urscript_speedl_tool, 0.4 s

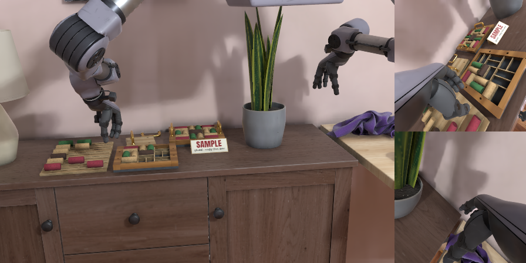R 433 314 1485, -2 100 0, -28 0 96, 96, tips 15 -12 123, 26 105 124, 5 106 125, -16 106 122, -40 102 103. L -282 401 1295, -6 100 -1, -31 -3 -95, 36, tips 15 -21 124, 23 -73 125, 5 -72 125, -11 -40 66, -27 -38 59. Base. Camera 499, -1 29 96, 100 3 0

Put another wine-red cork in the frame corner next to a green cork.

speedl(in_tool([0.000, 0.000, 0.000, 0.00, 0.00, 0.00]), a=5) # right
rq_move(0) # right
set_thumb([0.000, 0.000, 0.000]) # right
set_index([0.000, 0.000, 0.000]) # right
set_middle([0.000, 0.000, 0.000]) # right
set_ring([0.000, 0.000, 0.000]) # right
set_little([0.000, 0.000, 0.000]) # right
speedl(in_tool([-0.052, 0.066, 0.072, 0.04, 0.11, -0.68]), a=5) # left
rq_move(159) # left
set_thumb([0.000, 0.000, 0.000]) # left
set_index([0.000, 0.000, 0.000]) # left
set_middle([0.000, 0.000, 0.000]) # left
set_ring([0.000, 0.000, 0.000]) # left
set_little([0.000, 0.000, 0.000]) # left
set_base([0.000, 0.000, 0.000])
